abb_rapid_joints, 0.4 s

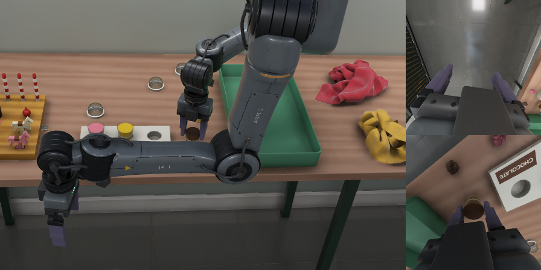R joints -22 24 -30 110 -35 -76 -9, 196 -142 57, 0 0 -100, 99 -17 0, 48. L joints 3 0 14 97 -4 -100 -10, 438 335 160, 0 0 -100, 0 -100 0, 94. Torso joints 691. Base. Camera 135 1137 1132, 2 -76 -64, -99 -8 7
T_ROB_R: MoveAbsJ [-21.7,23.6,-30.3,109.5,-34.6,-76.3,-9.3], vmax, fine, tool0;
T_ROB_R: g_MoveTo 48.0;
T_ROB_L: MoveAbsJ [2.8,0.0,13.9,97.3,-3.9,-100.0,-10.1], vmax, fine, tool0;
T_ROB_L: g_MoveTo 94.0;
Set_torso [691.4];
Set_base [0.0,0.0,0.0];

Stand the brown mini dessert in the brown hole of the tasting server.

T_ROB_R: MoveAbsJ [-20.9,5.0,-11.1,110.8,-47.2,-89.1,-20.8], vmax, fine, tool0;
T_ROB_R: g_MoveTo 46.7;
Set_base [0.0,0.1,0.0];
